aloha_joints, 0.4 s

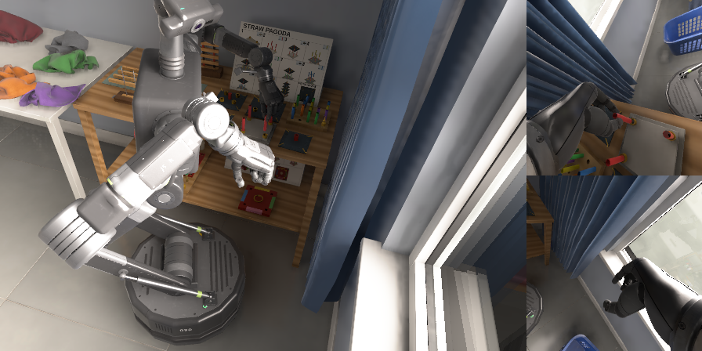R joints 80 121 -23 141 122 -82 28, 206 -336 1129, 0 0 -100, 100 9 0, 23, tips 15 20 125, 15 73 125, 7 44 74, -10 40 66, -22 39 59. L joints 47 82 -51 129 97 -53 -28, 335 245 879, 0 0 -100, -39 92 0, 2, tips 15 -33 124, 16 -56 126, 6 -45 65, -10 -42 58, -22 -41 52. Torso joints 250. Base. Camera 105 -950 1757, 14 70 -70, 99 -12 8
[0.818, 1.439, -0.890, 2.251, 1.694, -0.932, -0.491, 0.02, 0.015, -0.033, 0.124, 0.016, -0.056, 0.126, 0.006, -0.045, 0.065, -0.010, -0.042, 0.058, -0.022, -0.041, 0.052, 1.398, 2.115, -0.404, 2.459, 2.136, -1.428, 0.494, 0.24, 0.015, 0.020, 0.125, 0.015, 0.073, 0.125, 0.007, 0.044, 0.074, -0.010, 0.040, 0.066, -0.022, 0.039, 0.059, 0.250, 0.000, 0.000, 0.000]

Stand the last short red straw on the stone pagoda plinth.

[0.817, 1.435, -0.891, 2.246, 1.692, -0.932, -0.494, 0.00, 0.016, -0.042, 0.122, 0.018, -0.048, 0.123, 0.006, -0.044, 0.065, -0.011, -0.042, 0.058, -0.021, -0.040, 0.053, 1.399, 2.116, -0.404, 2.459, 2.137, -1.428, 0.493, 0.24, 0.015, 0.020, 0.125, 0.015, 0.074, 0.125, 0.007, 0.044, 0.074, -0.010, 0.040, 0.066, -0.021, 0.039, 0.059, 0.250, 0.000, 0.000, 0.000]
